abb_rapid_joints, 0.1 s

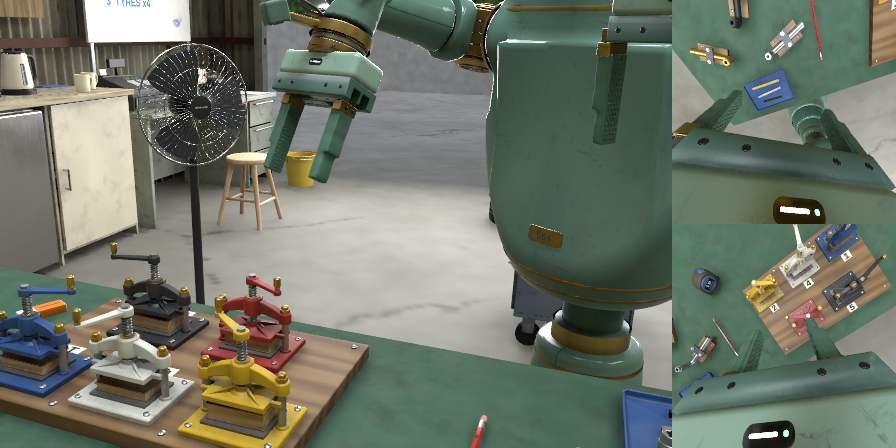R joints 111 13 -99 84 -124 86 -142, 579 -2 1107, 44 9 -89, 20 -98 0, 60. L joints 113 62 -85 110 155 -135 101, 420 310 1165, 0 0 -100, 0 -100 0, 110. Torso joints 355. Camera 928 579 1244, -54 -79 -29, -83 56 1
T_ROB_R: MoveAbsJ [110.7,12.6,-99.3,84.1,-124.0,85.7,-142.2], vmax, fine, tool0;
T_ROB_R: g_MoveTo 60.2;
T_ROB_L: MoveAbsJ [112.9,62.1,-84.6,109.9,154.9,-134.7,100.5], vmax, fine, tool0;
T_ROB_L: g_MoveTo 110.0;
Set_torso [354.7];

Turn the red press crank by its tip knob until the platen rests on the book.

Stop;
